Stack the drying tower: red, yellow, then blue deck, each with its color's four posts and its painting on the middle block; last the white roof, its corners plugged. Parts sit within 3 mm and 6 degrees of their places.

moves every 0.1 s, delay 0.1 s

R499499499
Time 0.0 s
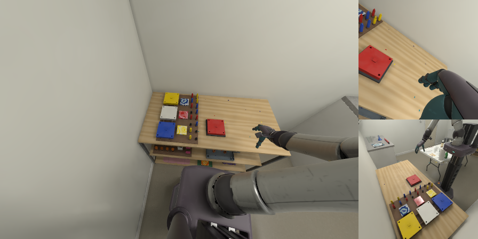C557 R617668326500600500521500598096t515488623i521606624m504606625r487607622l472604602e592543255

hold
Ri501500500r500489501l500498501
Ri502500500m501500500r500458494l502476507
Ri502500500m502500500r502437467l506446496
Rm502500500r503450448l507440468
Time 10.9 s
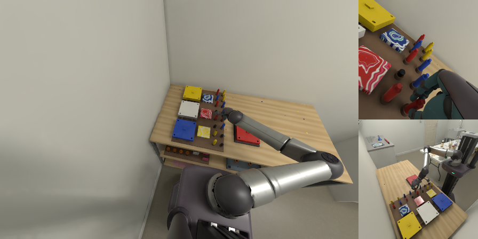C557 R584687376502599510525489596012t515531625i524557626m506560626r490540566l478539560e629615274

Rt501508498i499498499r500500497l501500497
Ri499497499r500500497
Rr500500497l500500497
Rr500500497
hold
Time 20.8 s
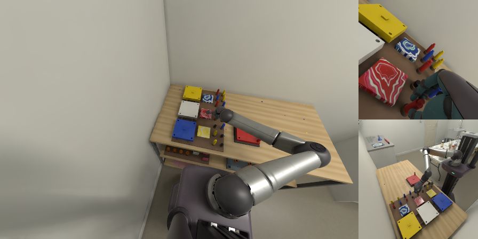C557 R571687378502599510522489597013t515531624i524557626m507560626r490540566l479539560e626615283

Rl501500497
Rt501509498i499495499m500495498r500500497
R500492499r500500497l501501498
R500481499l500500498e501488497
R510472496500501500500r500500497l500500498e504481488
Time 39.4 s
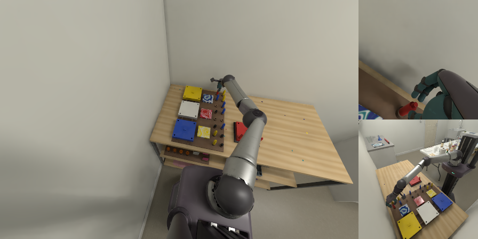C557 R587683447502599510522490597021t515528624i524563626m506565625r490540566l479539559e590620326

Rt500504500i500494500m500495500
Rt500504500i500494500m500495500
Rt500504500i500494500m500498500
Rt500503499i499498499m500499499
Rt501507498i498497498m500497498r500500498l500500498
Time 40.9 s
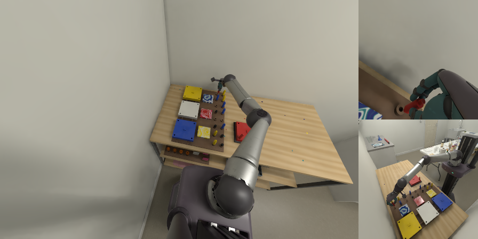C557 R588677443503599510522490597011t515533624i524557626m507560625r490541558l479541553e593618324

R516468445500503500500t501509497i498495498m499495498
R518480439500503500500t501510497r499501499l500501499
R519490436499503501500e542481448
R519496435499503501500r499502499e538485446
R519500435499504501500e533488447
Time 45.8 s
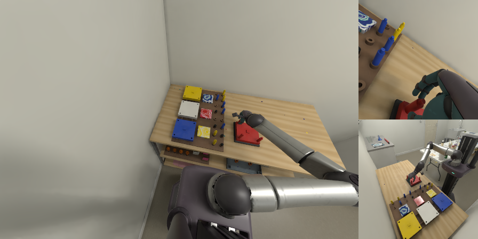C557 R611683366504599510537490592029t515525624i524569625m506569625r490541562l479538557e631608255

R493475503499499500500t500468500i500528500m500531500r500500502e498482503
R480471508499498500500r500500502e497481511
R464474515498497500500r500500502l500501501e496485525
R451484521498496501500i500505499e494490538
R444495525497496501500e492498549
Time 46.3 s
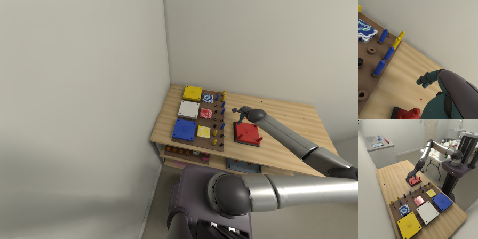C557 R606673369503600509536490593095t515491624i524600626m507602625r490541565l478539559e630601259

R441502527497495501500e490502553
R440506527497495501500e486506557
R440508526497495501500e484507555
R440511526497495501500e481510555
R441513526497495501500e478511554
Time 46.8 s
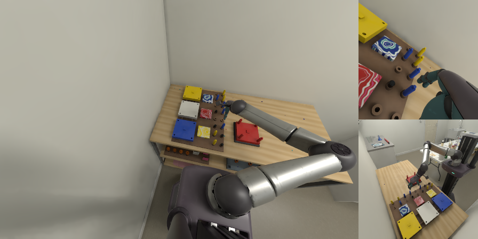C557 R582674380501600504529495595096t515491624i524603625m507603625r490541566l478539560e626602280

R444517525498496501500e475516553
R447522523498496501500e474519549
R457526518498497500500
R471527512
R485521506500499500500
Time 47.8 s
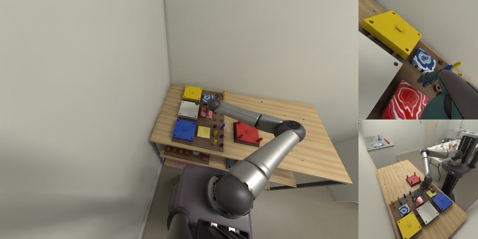C557 R555688392500600500522500597096t515491624i524603625m507603625r490541566l478539560e613612305

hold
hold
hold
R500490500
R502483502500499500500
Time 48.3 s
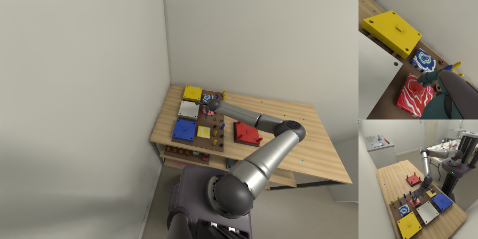C557 R555688392500600500522500597096t515491624i524603625m507603625r490541566l478539560e613612305

R508485513500498500500e500494499
R515495523500497500500e497503504
R516508525500497500500e496511506
R513513520500497500500
R508512511
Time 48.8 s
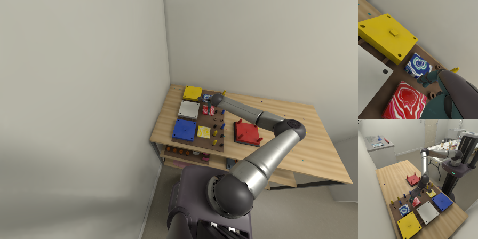C557 R559685399500600500519500598096t515491624i524603625m507603625r490541566l478539560e613610306

hold
hold
R500500499
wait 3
R499507499
R498514498
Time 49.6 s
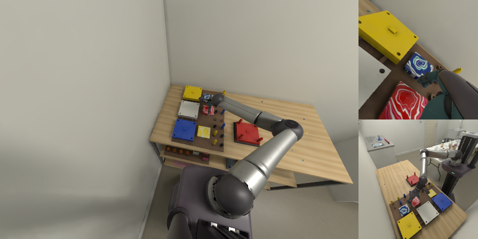C557 R561688401500600500518500598096t515491624i524603625m507603625r490541566l478539560e612612306

R498520498
R499519499t500506500i500493500m500495500
R500514499
R500508499t500505500i500494500m500495500e500508500
R500503499t500499500i500499500m500495500
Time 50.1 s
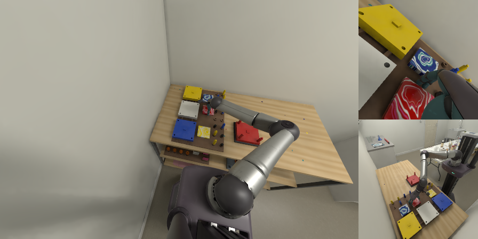C557 R560694401500600500518500598088t515495624i524597625m507599625r490541566l478539560e611615307

Rm500495500
Rt500505501i500497501m500499501
Rt500512502i499495501m500499501r500500498l501500498
Rt500511501m500499500r500500497
Rt500508501l501500497
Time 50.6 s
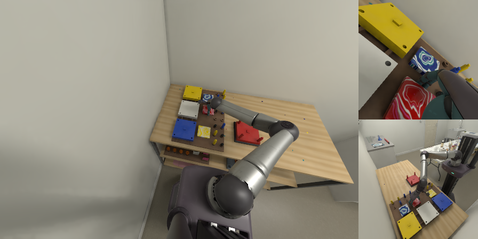C557 R560695401500600500518500598086t515496624i524596625m507597626r490541565l478539559e612616307

Ri500495501m500497500r500500497
Rr500500497l500500498
R500493499l500500498
R500482499
R504467496r500501498l500501498e505480493
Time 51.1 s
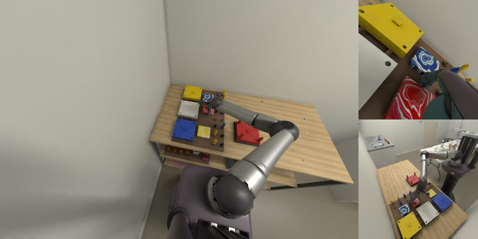C557 R560694401500600500518500598083t515498624i524595626m506596625r490540560l479539555e612616307

R511453489e511474484
R523450480e519471471
R535455470500501500500e524473460
R544467462e527477450
R550479457e528483442
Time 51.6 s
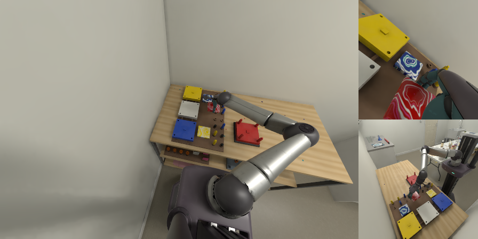C557 R569677394500600500519500598083t515498624i524595626m507596625r490541559l478540554e617606299

R553486455e525487439
R554490454500501500500e522490436
R554492454e517491437
R553495454e513494437
R553497454499501500500e509494437
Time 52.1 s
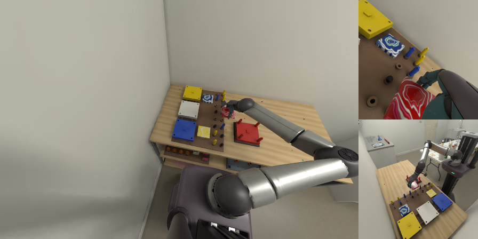C557 R591672375500600500520500598083t515498624i524595626m507596625r490541559l478540554e627600273

R554498454e505495438
R554499454500502500500e502497437
R554499454e498498441
R549508457e497505448
R540523465e498514461
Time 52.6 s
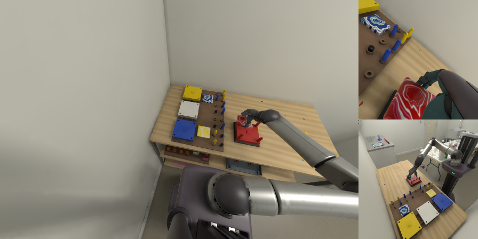C557 R614671356500600500522500598083t515498624i524595626m507596625r490541559l478540554e629599247

R527536476e500521477
R514540487499501500500e502522492
R505532494e502518500
R500518498
R499507499500500500500
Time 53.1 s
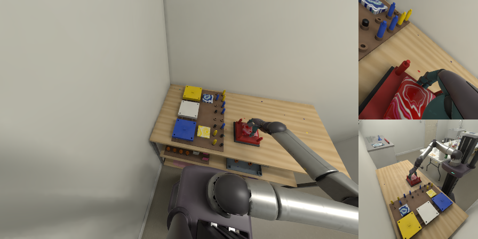C557 R623684348500600500522500597083t515498624i524595626m507596625r490541559l478540554e629605237

hold
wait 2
R499500500
R499501500
R499505500
R499508500
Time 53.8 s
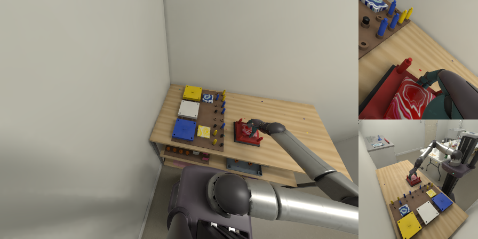C557 R623685348500600500522500597083t515498624i524595626m507596625r490541559l478540554e629607237

R499507500
Rt501504501i500497500
Rt500501500i500499500m500499500
R499500499t500499500i500501500m500501500
Rt500497500i500503500m500504500
Rt500496500i500505500m500506500
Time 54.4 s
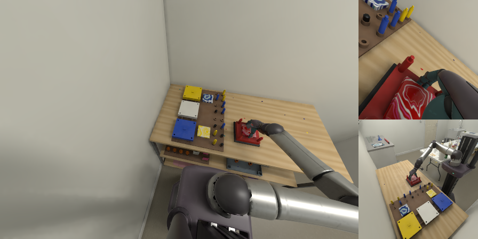C557 R623688349500600500522500597085t515496624i524596625m507596625r490541559l478540554e630608238

Rt500495500m500506500r500500502l500500502
Ri500504500l500500503
Rl500500503
R499498500r500500502
R499492500l500500502
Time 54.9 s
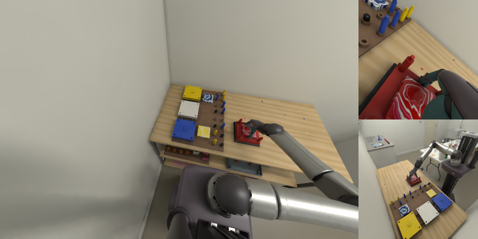C557 R623688348500600500522500597096t515491624i524603625m507603625r490541561l478540556e630608238

R499484500r500500502
R499473499r500500502e498487495
R499466499
R499466499r500500502l501499501
R499470500
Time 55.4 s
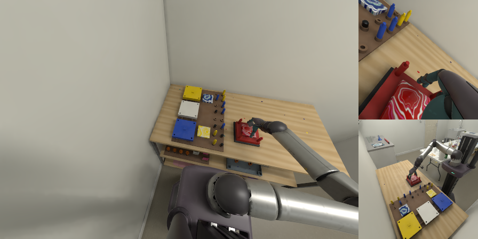C557 R623681348500600500522500597096t515490624i524603625m507603625r490541564l478540558e629604237

R498480500
Rr500499501
Rl500500501
hold
hold
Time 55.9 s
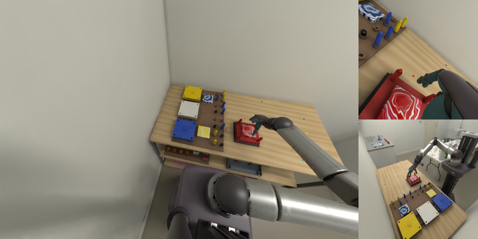C557 R623673349500600500522500597096t515490624i524603625m507603625r490540566l479539560e628599236

Ri499500500m500499500
Ri497501499m499485499
Rt500498500i494502499m498457485
Ri493503499m499446461
Rt501498499i495504498m501462454
Ri497502499m501485467
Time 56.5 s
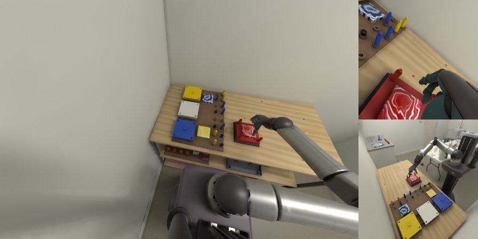C557 R623674349500600500522500597074t515489623i517604624m505551598r490540566l479539560e628599236

hold
Rt500499500m500499495
hold
hold
R492497507t500505502i500498501
R483495517t500516501i500489502
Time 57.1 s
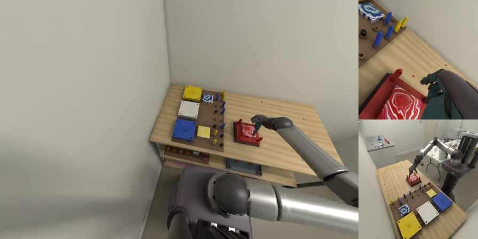C557 R623674349500600500522500597073t515487623i515606624m506544574r490540566l479539560e628600236

R471495530t500516500i500489502e504498535
R462496539t500512497i500487498e504500547
R456497545t500508492i500489492e503502555
R453498548t500511484i500488485e500502560
R452499549t501509486i501489485e497505562
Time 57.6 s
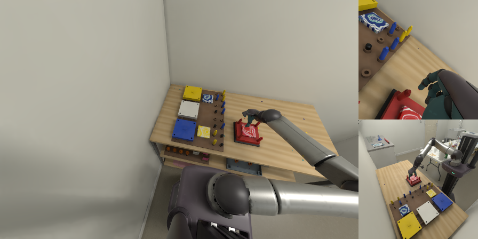C557 R612672361500600499522501598044t515507621i515587623m506544574r490540566l479539560e630599250

R452501549t501511490i501490490
R452502549t500507498i500499500
R452503548t500504499i501498499m500500499r500500499l500500499e485506562
R452503548t500502499i501495499m501500500r499500500e481507561
R452504548t500502499i500499498m500500501e477510561
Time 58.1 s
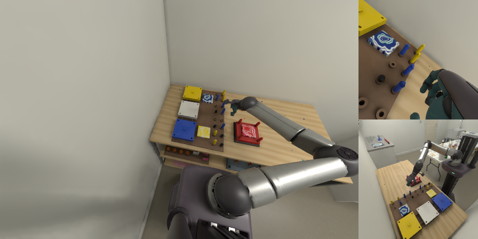C557 R592673382500600499522501597024t516521607i516576610m506544574r490540566l479539560e626600277

R452504548i500496500m500500501r500500501e472510561
R452504549t500502500i500498500l501500500e469510558
R453504549t500499500i500497499m500500499r501500500e465510556
R453504548t500501500i500499500m500499500e462511553
R453504548i500498500m500500499r500500499e458512551
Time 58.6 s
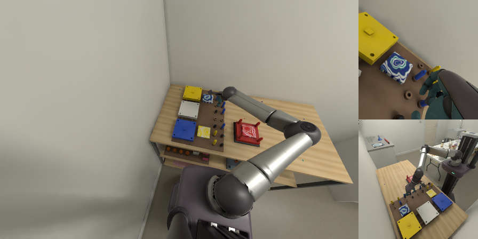C557 R572675403500600499522501597019t516523606i517570608m506544574r490540566l479539559e615604302

R452504548t501500500i500500501m500500501r499500500e455511547
R452504548t501500500e451512545
R453504548i500501500e447514543
R453504548e442516541
R453505548
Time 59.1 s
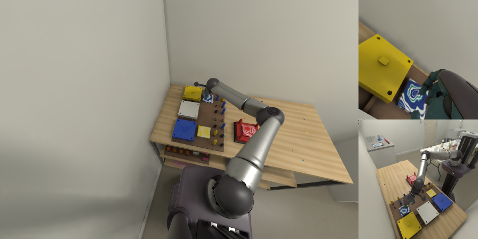C557 R552677423500600499522501598018t517524606i517570608m506544575r490540566l479539559e596609322

R454506547
R457508545
R467513535m500500499
R478518523
R490515511
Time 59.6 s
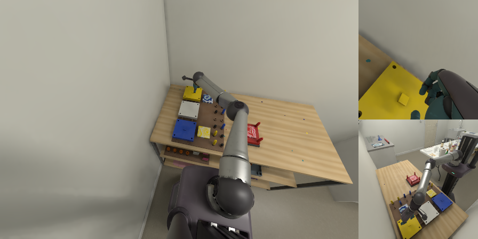C557 R534681443500600499522501598018t517524606i517570608m506544575r490540566l479539559e568617336

hold
R500501500
hold
hold
hold
hold
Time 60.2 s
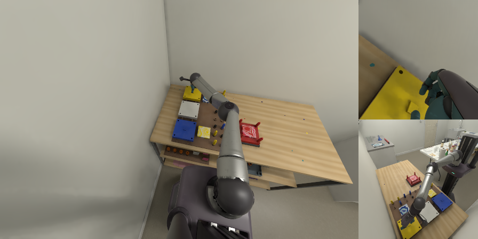C557 R531685446500600500522500597018t517524606i517570608m506544574r490540566l479539559e561620337

R502499498
hold
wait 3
R500504498
R499510497
R499514497
